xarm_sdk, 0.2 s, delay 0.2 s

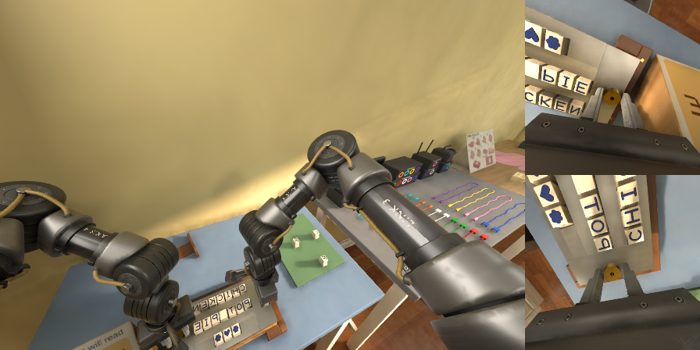R 392 -64 57, 0 0 -100, 98 18 0, 34. L 340 174 56, -1 2 -100, -37 93 3, 33. Base. Camera 138 -17 665, 83 -16 -54, -19 -98 0
right.set_servo_cartesian([391.7, -64.3, 56.5, -180.0, -0.1, 100.1])
right.set_gripper_position(260)
left.set_servo_cartesian([340.2, 174.2, 56.1, 178.5, -0.1, -158.2])
left.set_gripper_position(254)
base.move(0.0, 0.0, 0.0)

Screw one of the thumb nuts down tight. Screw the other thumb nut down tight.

right.set_servo_cartesian([391.1, -64.8, 56.3, -180.0, -0.1, 72.6])
right.set_gripper_position(0)
left.set_servo_cartesian([339.7, 174.0, 56.8, 178.5, -0.6, -185.6])
left.set_gripper_position(0)
